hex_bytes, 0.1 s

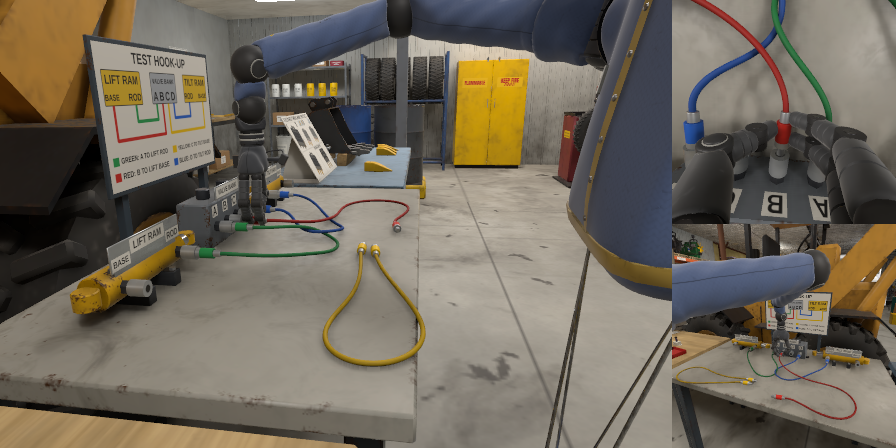R -201 293 1129, 1 100 0, -11 0 -99, 12, tips 0 -19 175, 15 15 177, -15 16 177. Base. Camera 354, -1 27 96, 100 2 0

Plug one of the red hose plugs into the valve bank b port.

7E58087FE800800800FFF800800800800800800800800800800800800
